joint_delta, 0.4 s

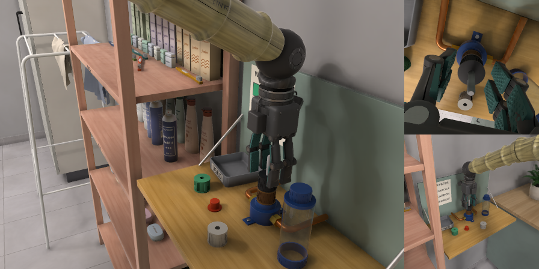R joints 135 30 8 74 -30 -62 6, 858 -500 115, 0 0 -100, -11 -99 0, 54. Torso joints 556. Camera 403 -951 482, 50 76 -42, 84 -55 0

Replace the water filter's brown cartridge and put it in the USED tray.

R493500498506499514502500
